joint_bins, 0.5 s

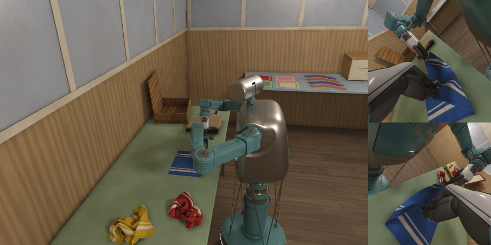R joints 69 49 -53 130 90 -76 -29, 381 -115 158, 18 0 -98, -16 99 -3, 0, tips 12 44 124, 21 45 124, 2 50 127. L joints 96 51 -82 132 86 -58 0, 385 81 174, 9 0 -100, -16 99 -1, 0, tips 14 -41 125, 22 -52 126, 5 -52 126. Torso joints 253. Base. Camera 137 1499 1040, 20 -88 -43, -98 -21 -3

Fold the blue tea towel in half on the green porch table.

124 118 121 100 122 130 105 0 128 128 128 128 128 128 128 128 128 118 121 120 99 127 138 101 0 128 128 128 128 128 128 128 128 128 128 128 128 128
